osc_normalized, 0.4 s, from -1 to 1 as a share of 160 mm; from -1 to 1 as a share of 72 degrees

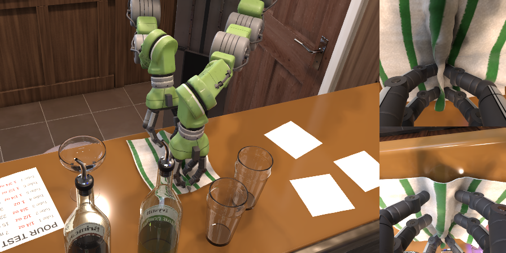R 593 108 1093, 32 28 -90, -65 76 0, 32, tips 18 -24 147, 18 24 146, -18 23 146, -18 -23 146. L 701 201 1086, 0 0 -100, -65 76 0, 0, tips 18 5 147, 18 -10 147, -18 -9 147, -18 6 147. Camera 1470 397 1894, -75 -20 -63, -33 94 11

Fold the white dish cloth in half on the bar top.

[0.000, 0.000, 0.000, 0.000, 0.000, 0.000, 0.73, -0.001, 0.044, 0.001, 0.000, -0.037, -0.002, 0.000, -0.041, -0.001, 0.000, 0.041, -0.001, 0.000, 0.000, 0.000, 0.000, 0.000, 0.000, 1.00, 0.000, 0.000, 0.000, 0.000, 0.000, 0.000, 0.000, 0.000, 0.000, 0.000, 0.000, 0.000]
